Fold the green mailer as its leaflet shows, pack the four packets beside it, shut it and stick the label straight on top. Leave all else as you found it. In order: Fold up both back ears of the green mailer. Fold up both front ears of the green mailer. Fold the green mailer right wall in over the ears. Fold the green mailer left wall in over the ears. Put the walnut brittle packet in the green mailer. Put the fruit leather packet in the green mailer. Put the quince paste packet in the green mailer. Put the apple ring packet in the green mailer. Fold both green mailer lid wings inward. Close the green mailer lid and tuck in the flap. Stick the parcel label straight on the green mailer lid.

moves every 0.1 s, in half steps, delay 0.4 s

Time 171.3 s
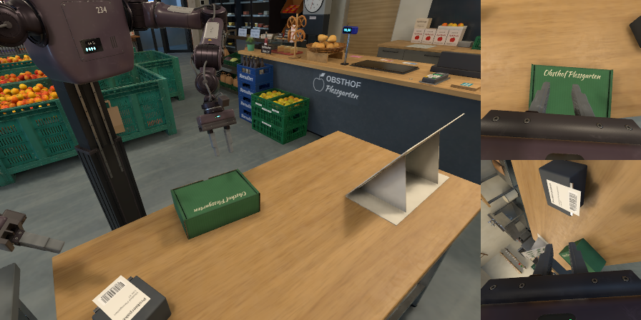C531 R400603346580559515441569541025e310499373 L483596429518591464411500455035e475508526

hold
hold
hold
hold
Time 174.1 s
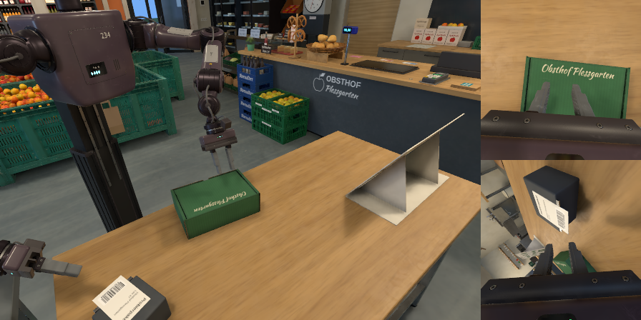C531 R403623345583554515445575536025e312519367 L483613431519591464412500452035e471525527

R519536506481500471500
R529538503485500477500
R535524499
R534506496497502497500
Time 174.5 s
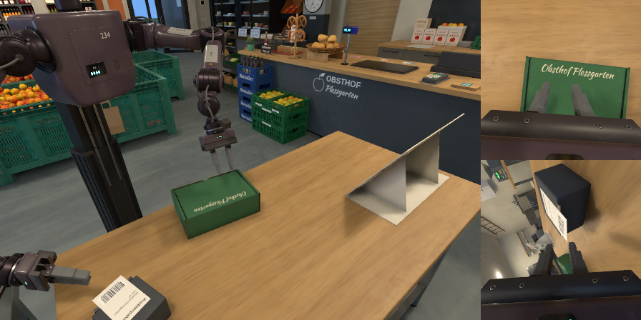C531 R406630346594534508465591522025e312536370 L483613430519591464412500453035e471525527

R529498498
R522498500
hold
hold
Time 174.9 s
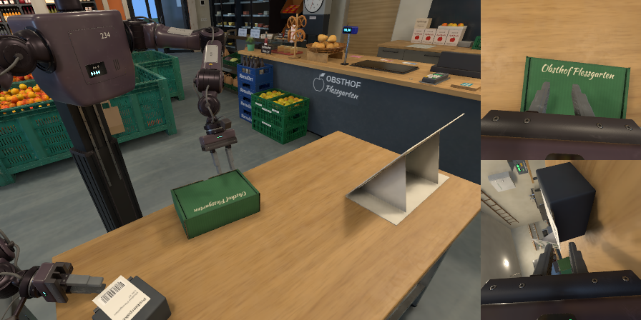C531 R412636345598521506478597514025e317554376 L483613430519591464412500452035e471525527

hold
hold
R501498503500500500475
hold
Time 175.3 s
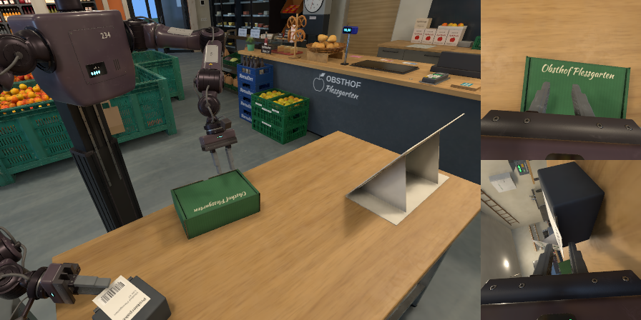C531 R416636345598521505478597514025e319556376 L483613430519591464412500452035e471525527

hold
hold
L499498504
hold
hold
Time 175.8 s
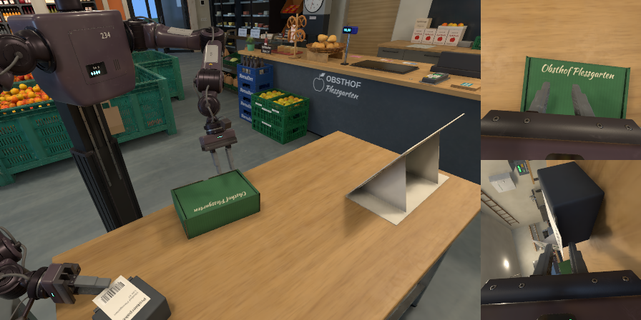C531 R416636345598521506478597514025e319556376 L483613430519591464412500452035e471525527

R497510503
hold
hold
hold
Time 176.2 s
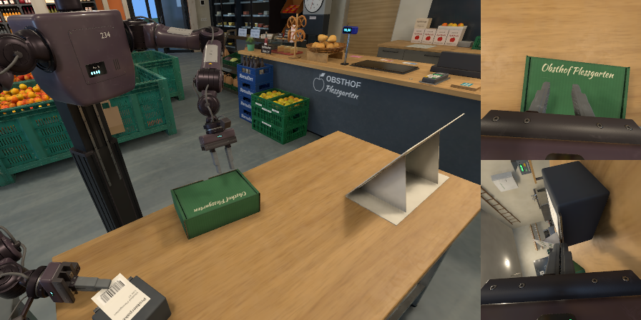C531 R417635345598520505480597513000e319556376 L483613431520591464412500452035e471525527

R485462505
R477416510
R485408537501504503500
R508430568500508500500
R531460590500512500500
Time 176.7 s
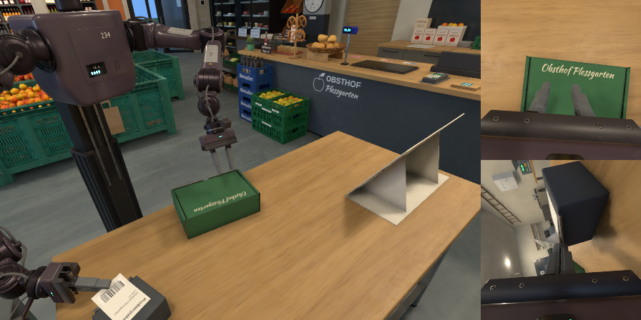C531 R417635345598519505480597513000e319556376 L483613431519591464412500452035e471525526

R548484596500514500500
R553496599500514500500
R553498599500514500500
R552496598501514498500
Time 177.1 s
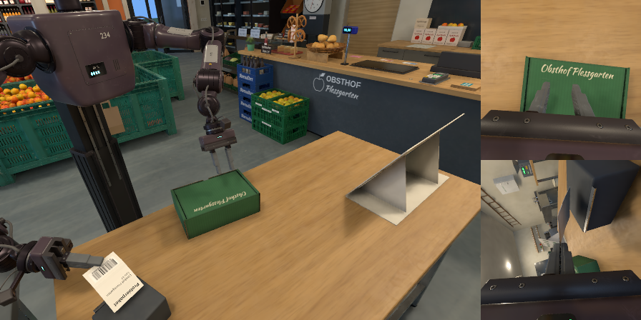C531 R415619352598521502479597515000e312538370 L483613430520591464412500453035e471525527

R551494600501514498500
R551496600500514500500
R553496600500514500500e531584542
R553496600500514500500
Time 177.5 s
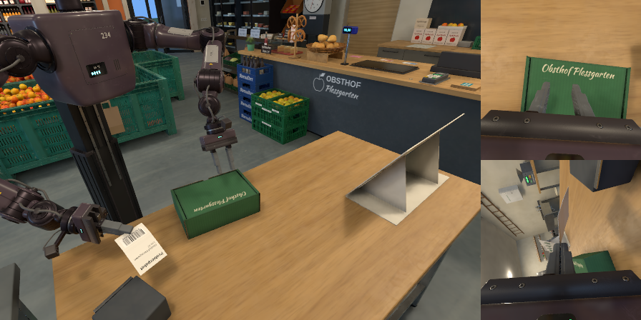C531 R427617373597522491480597517000e312543372 L483613431519591464412500452035e471525527

R552496598500514500500
R550496597500514500500
R551496600498514499500
R550498602498514499500
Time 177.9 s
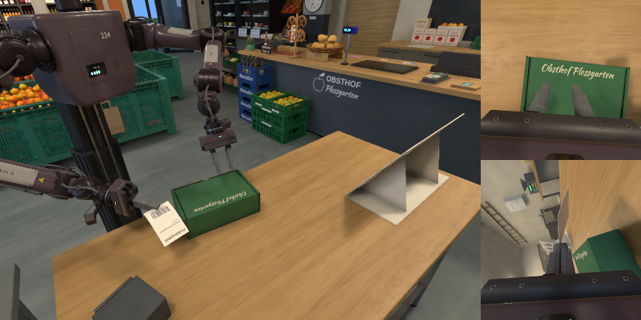C531 R438616395596521480483597519000e316560380 L483613431519591464412500452035e471525527

R551496600500514500500
R551496600500514500500e573548609
R546496591500514500500e573532604
R527496556
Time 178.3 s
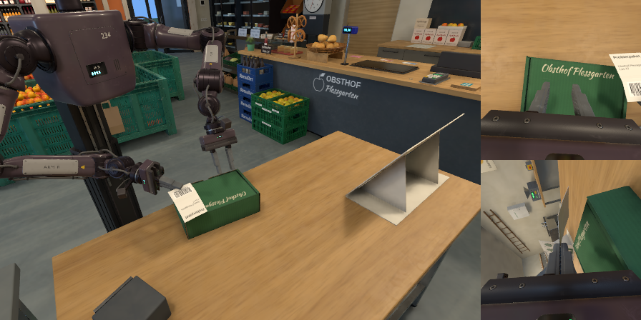C531 R450616416593521470485597521000e326579398 L483613431519591464412500452035e471525526

R508496518
hold
R494500498
R497504497500502500500 L493500495
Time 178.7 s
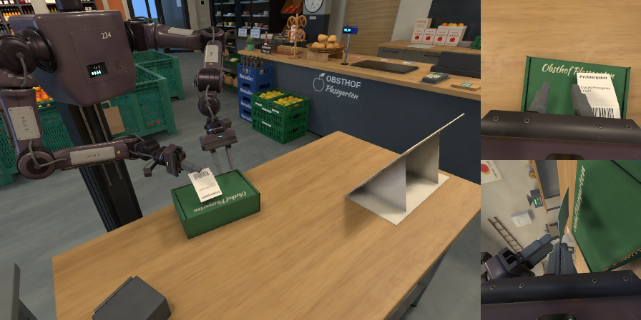C531 R462615438589521460487597522000e341590421 L483613431519591464412500452035e471525526

R501524492500506500500 L480508475
R501544487502508501500 L465516452500502500500
R498548493502506501500 L459522441500504500500
R495540502 L460526443
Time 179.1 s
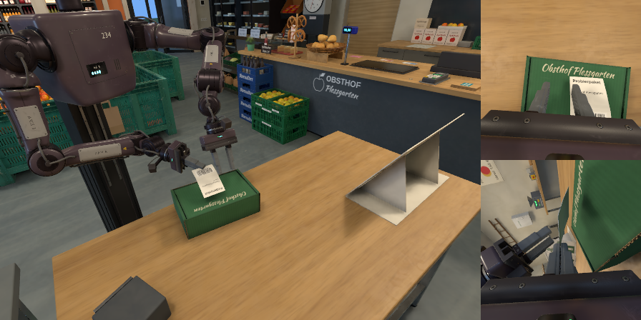C531 R463615440589521459487597522000e343591424 L483613431519591464412500452035e471525526

R492536510 L471542460
R491534512 L483558478
R494520509 L492556493
L498546499
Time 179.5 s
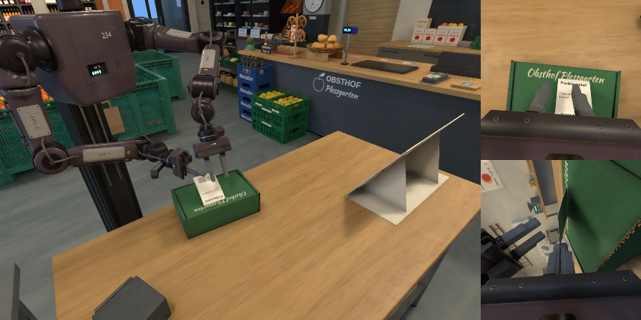C531 R464623438587522455488596523000e345591428 L477617422519591464411500454035e469528517

L499534502
L497522501
L499510502
L499506502500502500500
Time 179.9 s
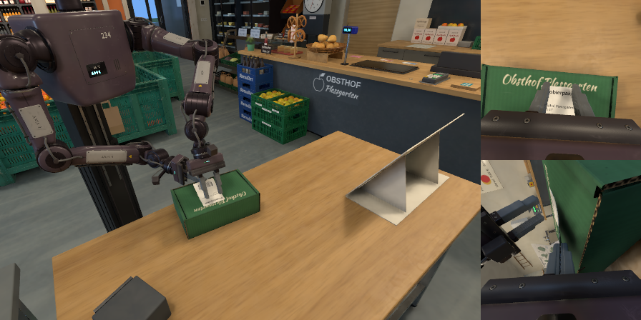C531 R463630440587522455488596524000e345592431 L473628416518592464411500454035e465535510

hold
hold
R499500502500500500514
hold
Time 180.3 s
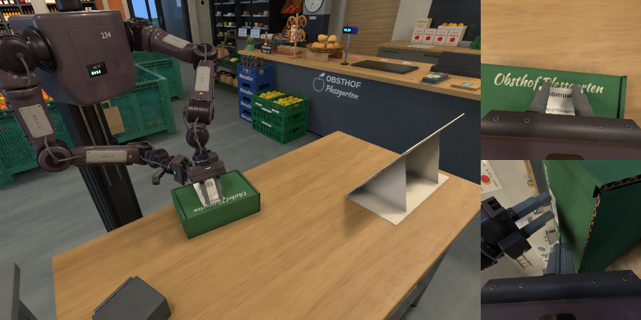C531 R463630440587522455488596524000e345591431 L473633416519591464411500454035e464537509

hold
hold
hold
hold
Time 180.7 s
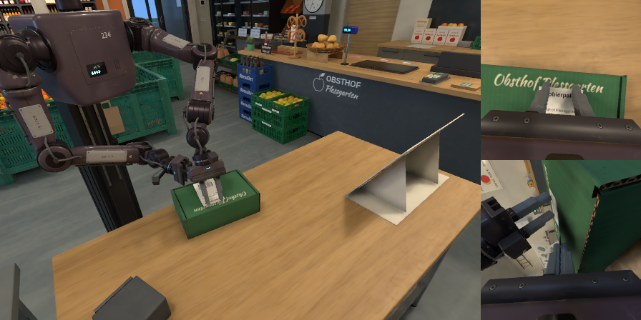C531 R463630440587522455488596524000e345591431 L473633416518591464411500455035e464537509

hold
R498498499
R497496503
R488494519
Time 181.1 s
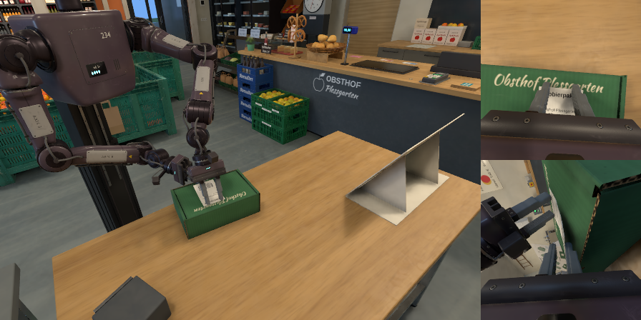C531 R463630440587521455488596523014e345591431 L473633416518591464411500455035e464537509

R479494537
R467500551501496498500
R463510556501490496500
R470526538501488496500
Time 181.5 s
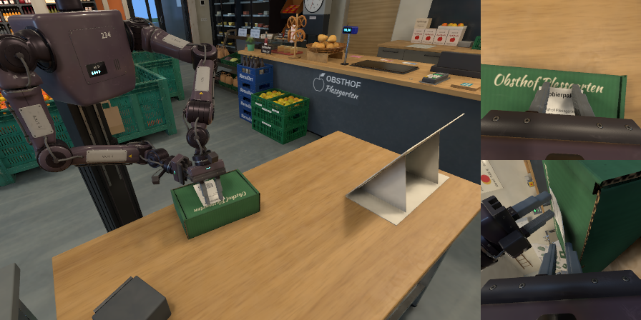C531 R462630441587522455488596523014e345592431 L473633416518591464411500455035e464537509

R483538515501490498500 L499506504
R498538493501490498500 L494506510
R507528483501490498500 L489504522
R505514487 L481506538
